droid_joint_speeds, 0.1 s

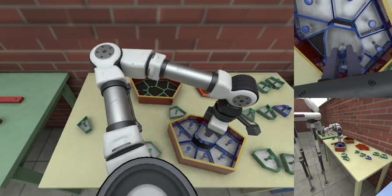R joints -24 102 83 135 77 86 12, 475 -236 116, -1 0 -100, -83 56 1, 14. Torso joints 616. Base. Head 0 50. Camera 247 0 583, 65 0 -76, 0 -100 0

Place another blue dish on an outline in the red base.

[0.05, -0.07, 0.20, 0.01, 0.19, -0.09, -0.04, 1.00, 0.000, 0.000, 0.000, 0.00, 0.00, 0.00]
